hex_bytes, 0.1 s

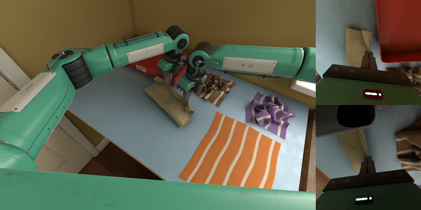R 118 518 405, -12 99 -9, 78 15 61, 2. L 42 517 505, -13 99 -9, 78 16 60, 2. Base. Head 4 54. Camera 572, 0 81 58, 100 0 0

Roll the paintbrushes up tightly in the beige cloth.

7FE80B8467CC7EE803F907FB8148327DE802800F8D800800800800800
